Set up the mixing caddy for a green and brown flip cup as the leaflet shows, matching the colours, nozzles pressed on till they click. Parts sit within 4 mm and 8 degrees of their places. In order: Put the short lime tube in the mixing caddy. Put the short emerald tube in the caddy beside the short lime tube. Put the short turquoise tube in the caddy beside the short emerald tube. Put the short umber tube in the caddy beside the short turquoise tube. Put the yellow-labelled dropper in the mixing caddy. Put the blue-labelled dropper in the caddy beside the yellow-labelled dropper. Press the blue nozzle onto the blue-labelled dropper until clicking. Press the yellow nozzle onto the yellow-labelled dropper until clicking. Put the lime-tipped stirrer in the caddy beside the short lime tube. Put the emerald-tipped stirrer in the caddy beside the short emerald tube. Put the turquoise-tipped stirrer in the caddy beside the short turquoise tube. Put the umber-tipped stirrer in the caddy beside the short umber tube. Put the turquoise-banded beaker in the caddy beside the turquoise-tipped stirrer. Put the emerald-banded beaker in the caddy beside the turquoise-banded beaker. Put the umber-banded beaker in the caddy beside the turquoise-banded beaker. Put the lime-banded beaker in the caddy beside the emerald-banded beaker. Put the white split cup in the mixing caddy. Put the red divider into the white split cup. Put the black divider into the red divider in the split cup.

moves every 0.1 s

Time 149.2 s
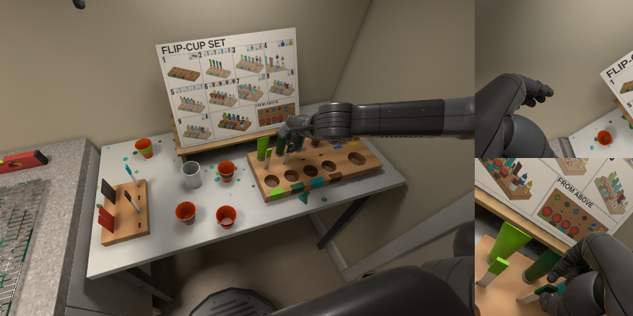C551 R541616363498600506480493598005t515532624i516561625m507544572r490540565l478539557e614544304 L435523364500600500529500404096t515512623i521394624m504394625r487393622l472396602e410523288 E483550

R499466499500498500500r500500502
R497460498500493500500t500498500i500502500l500500502
R483461496500487500500m499500502
R467469493500483500500e489485510
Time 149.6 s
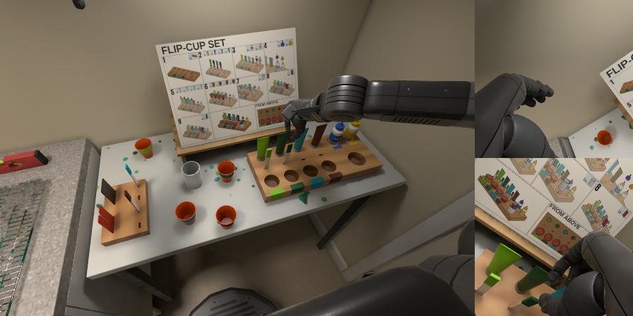C551 R537603362498600506469493595007t515530624i516562625m506544574r490540566l478539559e616541301 L435522364500600500529500404096t515512623i521394624m504394625r487393622l472396602e410523288 E483550

R452481491500480500500m500500501e479484521
R445491491500480500500e472487527
R442498489500480500500e468490529
R441499489500481500500e465489529
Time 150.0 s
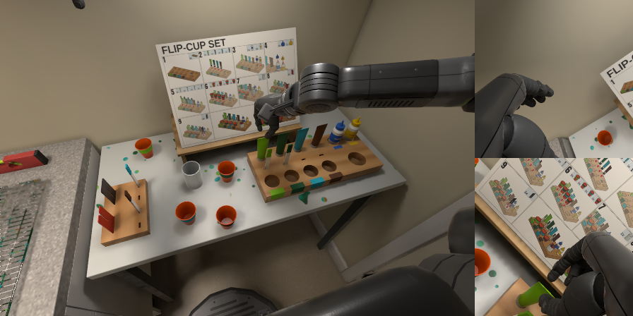C551 R516599359497600505445494583008t515530624i516563625m506544574r490540566l478539559e607535310 L435523364500600500529500404096t515512623i521394624m504394625r487393622l472396602e410523288 E483550

R442499489500481501500e463490527
R442499489500481501500
R442499489500480501500
R442499489500480500500
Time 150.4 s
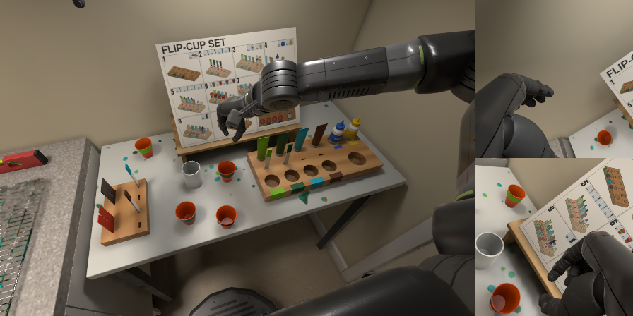C551 R494599355495600504425494566008t515530624i516563625m506544574r490540566l478539559e591532321 L436522364500600500529500404096t515512623i521394624m504394625r487393622l472396602e410523288 E483550

R442498489500481501500e453496520
R443499489500481501500e452495517
R442498489500481501500
R443498490501481500500
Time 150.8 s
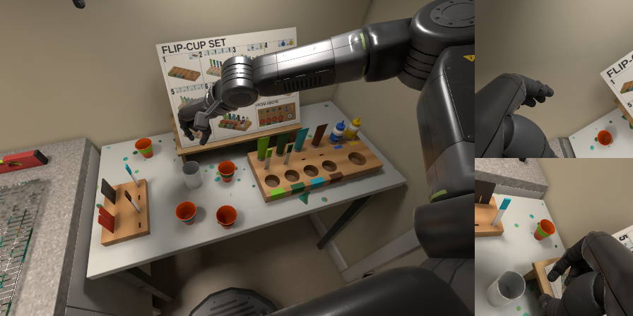C551 R471599351494600502411494544008t515530624i516563625m506544574r490540566l478539559e573530328 L436522364500600500529500404096t515512623i521394624m504394625r487393622l472396602e410523288 E483550

R442498489501481501500
R443499490500480501500
R442499490500480501500
R443499490500481500500e446522503
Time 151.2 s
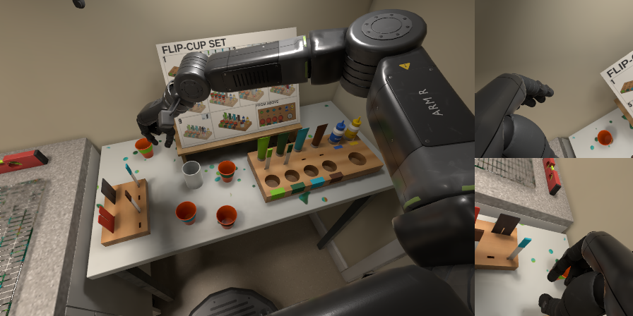C551 R449599347494600500402494519008t515530624i516563625m506544574r490540566l478539559e554535332 L436522364500600500529500404096t515512623i521394624m504394625r487393622l472396602e411523288 E483550

R443499489501481500500e443523499
R444501490501481501500e443525494
R450512490500481501500e446532490
R459518492500483501500
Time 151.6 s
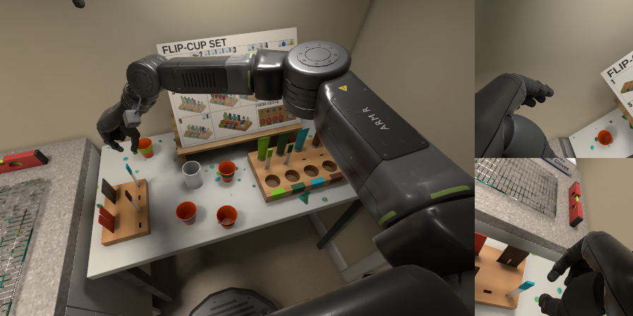C551 R428602344494600498400494494008t515530624i516563625m506544574r490540566l478539559e532545330 L436522364500600500529500404096t515512623i521394624m504394625r487393622l472396602e411523288 E483550

R476525495500486500500
R490521498501491501500
R499512500501495501500
R502504500
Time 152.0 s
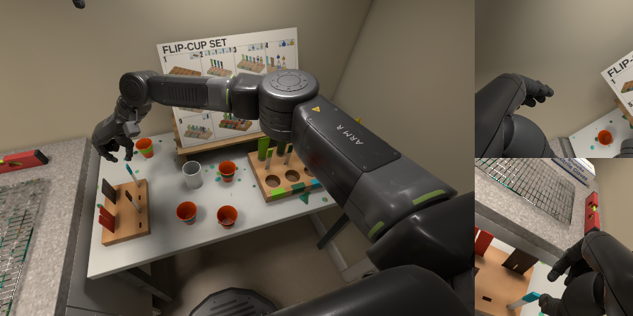C551 R423609343494600497402494482008t515530624i516563625m506544574r490540566l478539559e523554326 L436522364500600500529500404096t515512623i521394624m504394625r487393622l472396602e411523288 E483550

hold
hold
R501499499
hold
hold
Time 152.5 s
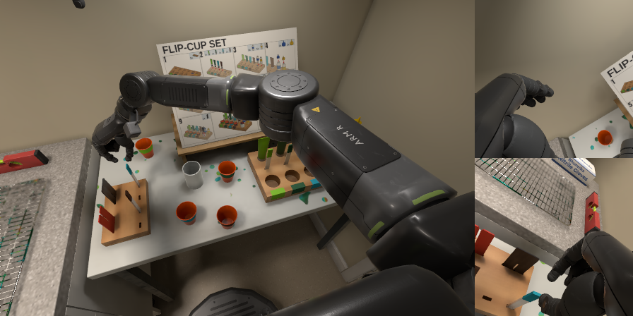C551 R423610343494600497402493482008t515530624i516563625m506544574r490540566l478539559e523554326 L436522364500600500529500404096t515512623i521394624m504394625r487393622l472396602e411523288 E483550

R503498500
hold
hold
hold
R501505498
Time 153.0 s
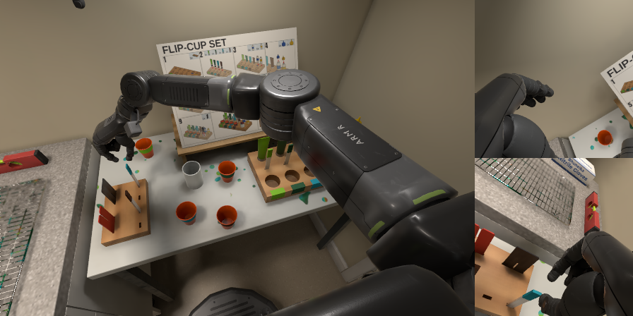C551 R424609343494600498402493482008t515530624i516563625m506544574r490540566l478539559e523554327 L436522364500600500529500404096t515512623i521394624m504394625r487393622l472396602e411523288 E483550

R501512498
R501519498500499500500
R501519499
R501518499
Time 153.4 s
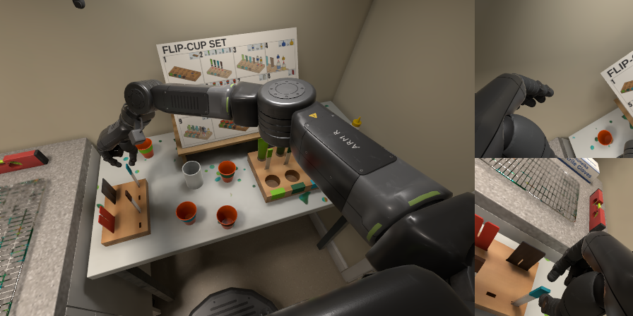C551 R424616343494600497402494481008t515530624i516563625m506544574r490540566l478539559e522558326 L436522364500600500529500404096t515512623i521394624m504394625r487393622l472396602e411523288 E483550

R501513499
R501508499
R501502499501500500500
hold
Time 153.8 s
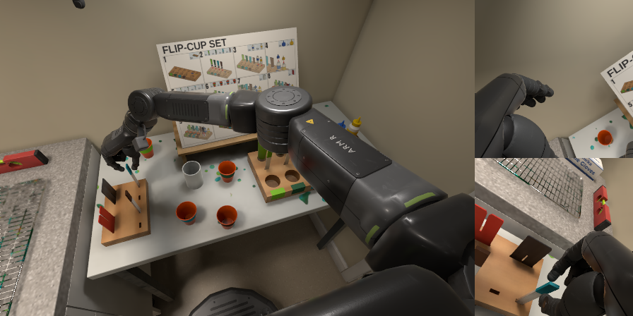C551 R424620343494600498402494481008t515530624i516563625m506544574r490540566l478539559e522561325 L436522364500600500529500404096t515512623i521394624m504394625r487393622l472396602e411523288 E483550

Rt500502500i500498500
Rt500504500i500496500
Ri500495500
Rt500503500i500495500
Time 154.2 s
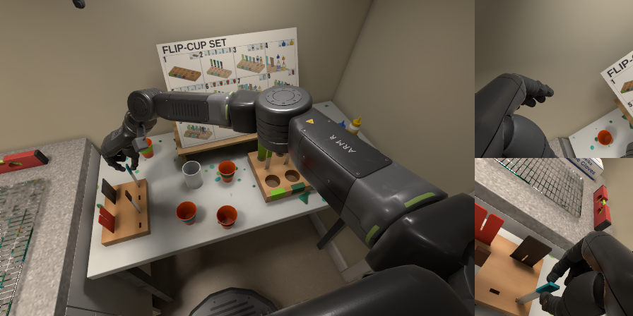C551 R424620343494600498402494481003t515533624i516559625m506544574r490540566l478539559e522561325 L436522364500600500529500404096t515512623i521394624m504394625r487393622l472396602e411523288 E483550

Rt500503500i500495500
Ri501495500
Rt500503501i501495500
Rt500503501i501496500
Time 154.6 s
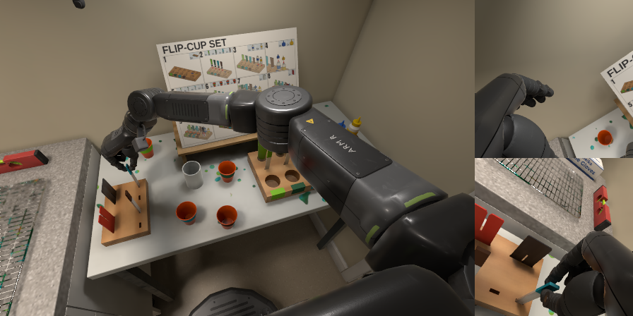C551 R424620343494600498402494481000t515536624i516554626m506544574r490540566l478539559e522561325 L436522364500600500529500404096t515512623i521394624m504394625r487393622l472396602e411523288 E483550

Rt500504500
Rt500503499i500495499
R501497499t501507497i501491497m500500498r500500498l501500499
R501490499t501511496i502488496m500500497r500500497l501500497
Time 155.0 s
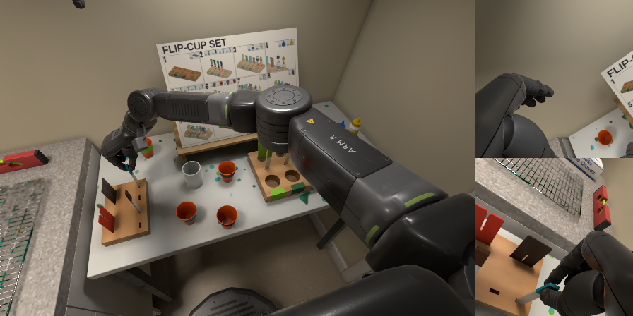C551 R424620343494600498402494481000t515537625i517552626m506544574r490540566l479539559e522561325 L436522364500600500529500404096t515512623i521394624m504394625r487393622l472396602e411523288 E483550

R501481499m500500497e501487502
R501473499500502500500t502512496i502488496m500500497r500500497l501500497
R502468499500505500500t502513496m500500497r500500497
R506459499500510500500m500500497l501501498
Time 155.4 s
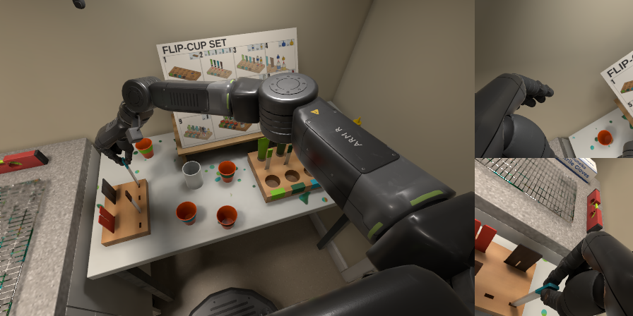C551 R423611343494600498401494484000t515537624i517550625m506544570r490540562l479539555e523554327 L436523364500600500529500404096t515512623i521394624m504394625r487393622l472396602e411523288 E483550

R513453500500514500500m500500497r500500497l500500498e523461508
R530462501500516500500e537459511 Le500499499
R547477502500517500500m500500497r500501497l500500498e551463510
R560493503499517500500e558472508
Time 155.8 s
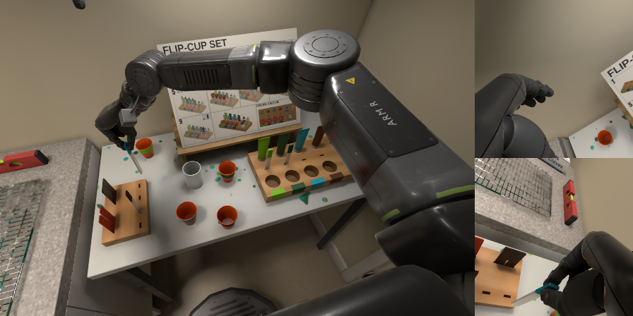C551 R434597344494600500400494504000t515537625i517551625m506544566r490540559l479539553e537539331 L436523364500600500529500404096t515512623i521394624m504394625r487393622l472396602e411522288 E483550

R561496503499517501500m500500497r500501498l500501499e558471502
R562499503499517500500e555475498
R560499502500517499500
R560498502500517499500m500501499r500501499l500501499
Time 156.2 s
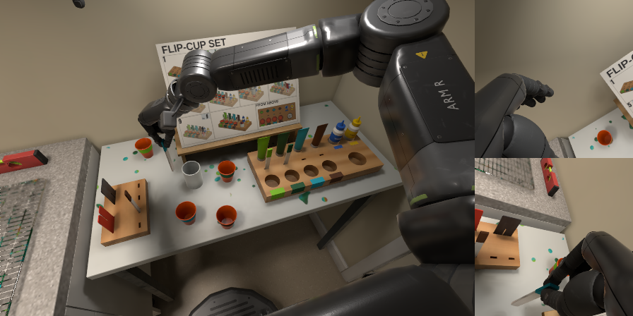C551 R457596345493600501404493527000t515537625i517551625m507544563r490541557l478540552e559529330 L436522364500600500529500404096t515512623i521394624m504394625r487393622l472396602e410522287 E483550

R560500502499517499500
R560500503499517500500e551496487
R560500503500517500500r499501499l500501500e550499484
R560499503500517499500e551502481
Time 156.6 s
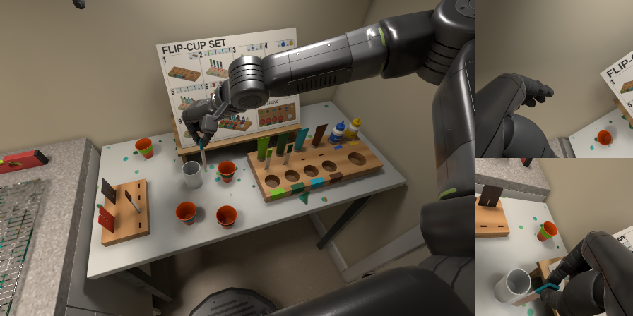C551 R480597347493600503413493548000t515537625i517551625m506545563r490542556l478542551e580527325 L436523364500600500529500404096t515512623i521394624m504394625r487393622l472396602e410522287 E483550

R560499502500517499500e549505478
R559499502500517499500e549507475
R559499503500517499500e547509472
R559499503499517499500e547511468
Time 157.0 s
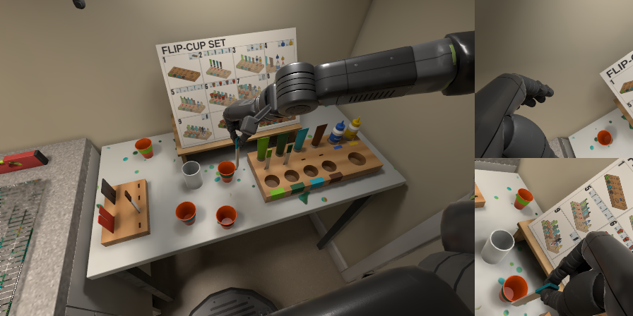C551 R504597348494600504426493567000t515537625i517551625m506545563r489543556l478542551e599530315 L436522364500600500529500404096t515512623i521394624m504394625r487393622l472396602e410522288 E483550

R560499503499518499500e544513465
R560499505500518499500e541516463
R558499508500517499500e537518463
R557499514500517499500e531519465
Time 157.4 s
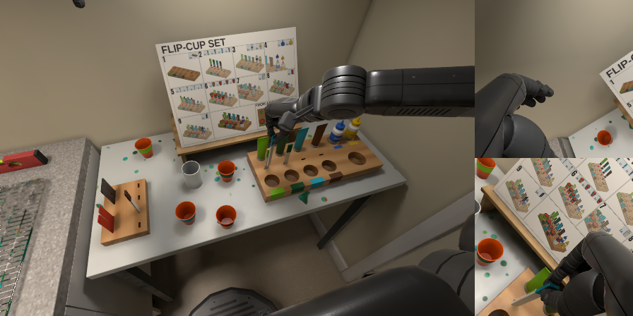C551 R527597351495600505444493583000t515537625i517551625m506545563r489543556l478542551e616536301 L435522364500600500529500404096t515512623i521394624m504394625r487393622l472396602e410522288 E483550

R555499520500517499500e524515469
R552500526500517499500e518516476
R548502530500517499500
R542512528500517499500t503513495i501490496
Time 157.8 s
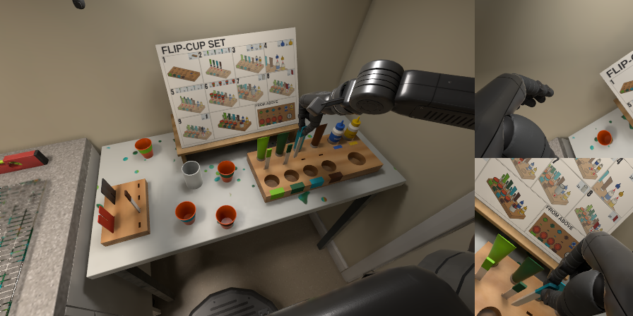C551 R548597360497600506465494593000t515537625i517551625m506545563r489543556l478542551e623542291 L435522364500600500529500404096t515512623i521394624m504394625r487393622l472396602e410522288 E483550

R533523523501515499500
R520527513501512500500
R508523506501509500500
R501513500
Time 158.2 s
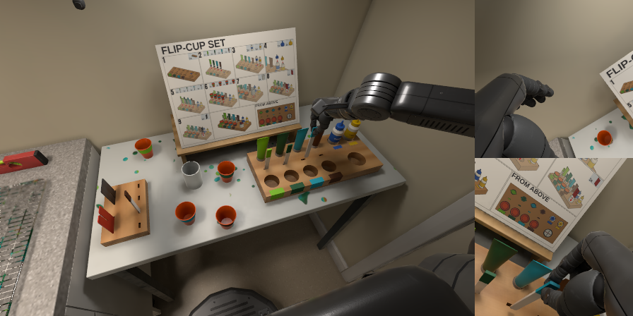C551 R557607367498600506481493598000t515538624i517552626m506545563r489543556l478542551e623544291 L435523364500600500529500404096t515512623i521394624m504394625r487393622l472396602e409523288 E483550

hold
hold
hold
hold
hold
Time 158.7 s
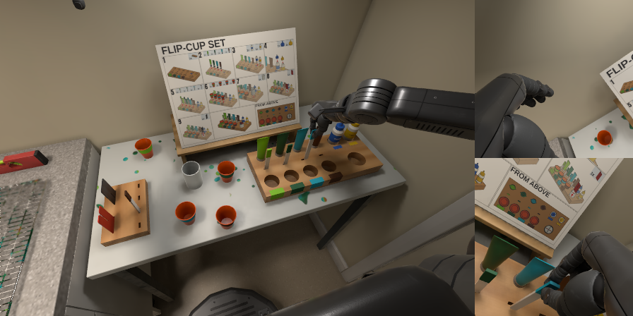C551 R557608367498600507482493598000t515538624i517552626m506545563r489543556l478542551e623544291 L435523364500600500529500404096t515512623i521394624m504394625r487393622l472396602e409523288 E483550

R499499499
R498499499
hold
R498498499
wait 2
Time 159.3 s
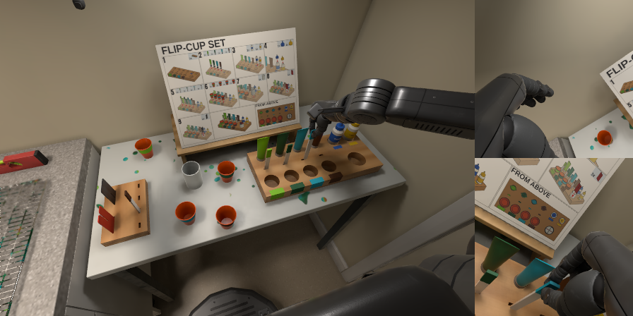C551 R557608367498600507482493598000t515538624i517552626m506545563r489543556l478542551e623544292 L435523364500600500529500404096t515512623i521394624m504394625r487393622l472396602e410523288 E483550

hold
R500501498503501501500
R500503498506501502500
R500505498506500502500
R500504498
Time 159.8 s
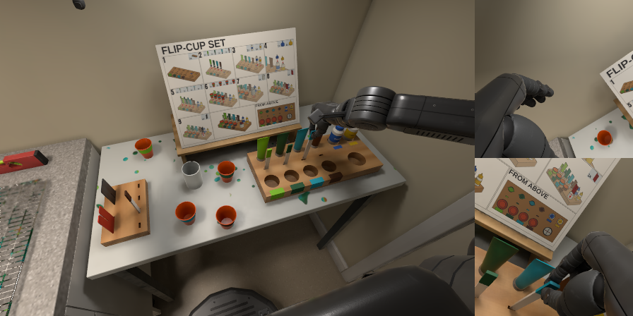C551 R557609367497599512483487598000t515538624i517552626m506545563r489543556l478542551e624545290 L435523364500600500529500404096t515512623i521394624m504394625r487393622l472396602e410523288 E483550

R499503498501500500500
R499500499
R499499499
hold
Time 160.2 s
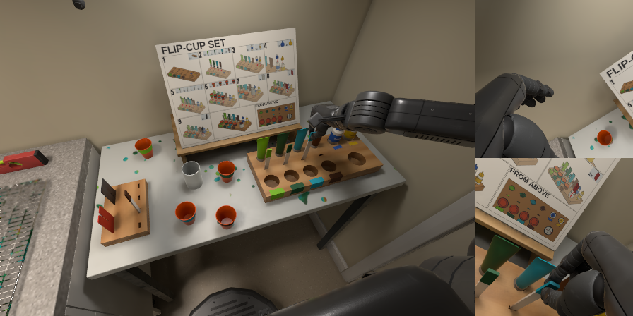C551 R557610367496599513483487598000t515538624i517552626m506545563r489543556l478542551e624546290 L435523364500600500529500404096t515512623i521394624m504394625r487393622l472396602e410523288 E483550

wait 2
R499499499
R499501499
R499502499
R500503499
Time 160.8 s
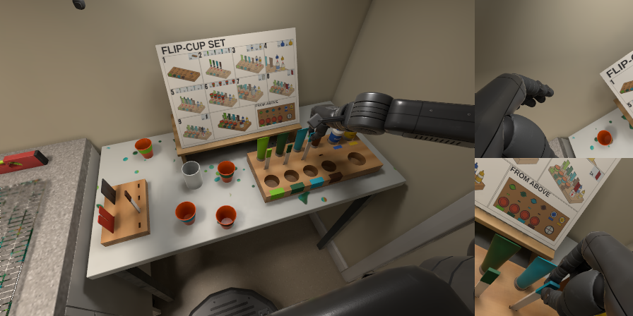C551 R557611367496599513483487598000t515538624i517552626m506545563r489543556l478542551e624546290 L435523364500600500529500404096t515512623i521394624m504394625r487393622l472396602e410523288 E483550

R500503499
hold
hold
R499499499
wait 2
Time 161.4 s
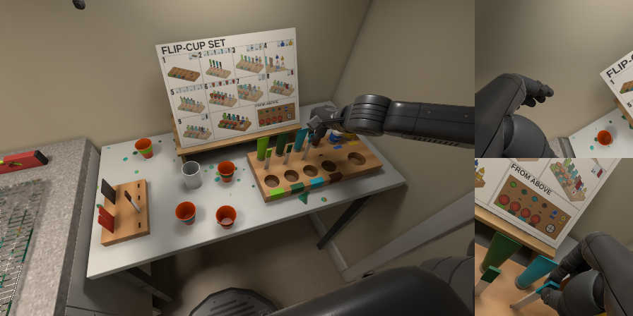C551 R557612367497599513483487598000t515538624i517552626m506545563r489543556l478542551e624546291 L435523364500600500529500404096t515512623i521394624m504394625r487393622l472396602e410523288 E483550

R499505498500499500500
R499511498500497500500
R499515499500497500500
R499514499500497500500t501509498i501491497
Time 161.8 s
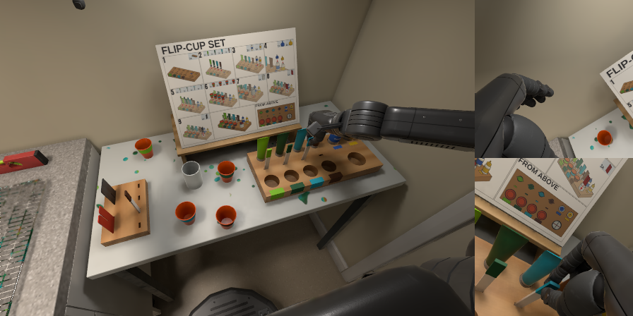C551 R557616367496599513481487597000t515538624i517552626m506545563r489543556l478542551e623546291 L435523364500600500529500404096t515512623i521394624m504394625r487393622l472396602e410523288 E483550

R499508499t500503499i500497499
Rt500499500i500501500
Ri500501500
Rt501498500i500502500
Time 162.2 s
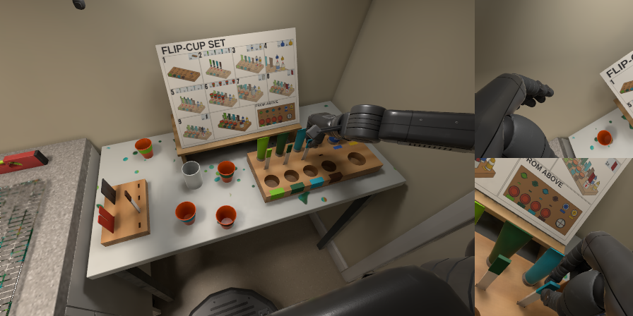C551 R557619367496599513479487597000t515537624i516554626m507545563r489543556l478542551e623547292 L435523364500600500529500404096t515512623i521394624m504394625r487393622l472396602e410523288 E483550

Rt501498500i500502500
Rt500494500i499507500m500500502r500499501l500499501
Ri499507500r501497503l500500503
Rt500498500m500499506r500498506l500499504
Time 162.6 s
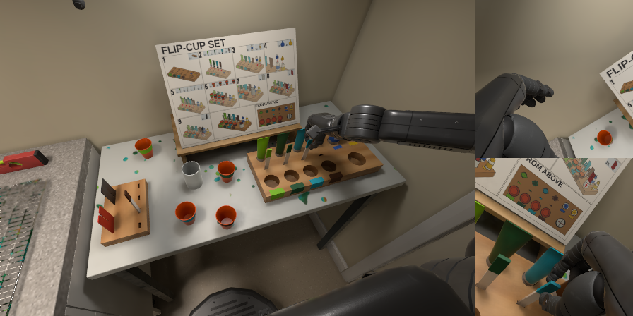C551 R557619367496599512479487597006t515531624i516560626m507545565r490540558l478542553e623547292 L435523364500600500529500404096t515512623i521394624m504394625r487393622l472396602e410523288 E483550

Rm500499504l501498506
R499497498t500501500m500499507r500500503
R499489499500502500500r500500502l501500502
R498479498t500498500i500502499m500500505r500500502l501500502
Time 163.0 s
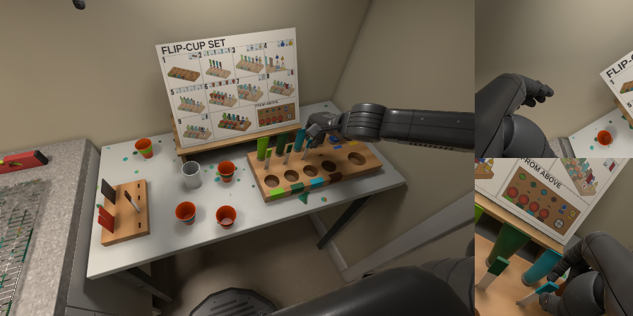C551 R557616367496599512481487597005t515532624i516561626m507543573r490540563l478540558e623547291 L435523364500600500529500404096t515512623i521394624m504394625r487393622l472396602e409523288 E483550

R493470493500498499500r500500502
R485470485500492499500r500500502
R472479473500486500500r500500502l500499501
R462490464499482500500
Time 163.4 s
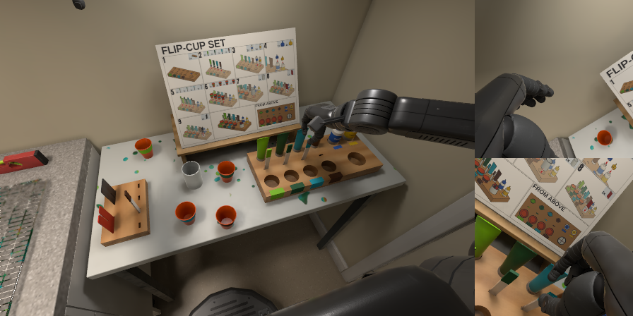C551 R550607360495599512469487594008t515530624i516563625m507544574r490540566l479539560e625546289 L435523364500600500529500404096t515512623i521394624m504394625r487393622l472396602e409523288 E483550

R454497459499480500500
R450498461499480499500e490493516
R447498467499480500500e483490526
R444498472499480500500e476486534
